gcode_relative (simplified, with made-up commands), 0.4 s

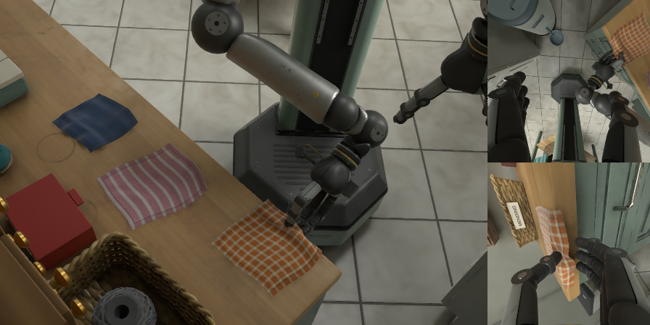R 594 -162 795, 63 -60 -49, -34 35 -87, 21, tips 0 -20 145, 23 18 146, 0 18 146, -23 18 146. L 557 53 1080, 0 0 -100, 0 -100 0, 126, tips 0 76 145, 23 -74 147, 0 -74 147, -23 -74 147. Camera 1133 -310 1740, -58 4 -81, 0 100 5

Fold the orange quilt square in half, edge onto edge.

T1 G91 G1 X7.2 Y-7.8 Z2.9 A0.0 B0.0 C0.0 S27.9
T1 M100 (thumb) 0.0 -3.3 0.0
T1 M100 (index) 0.0 2.7 0.0
T1 M100 (middle) 0.0 2.7 0.0
T1 M100 (ring) 0.0 2.6 0.0
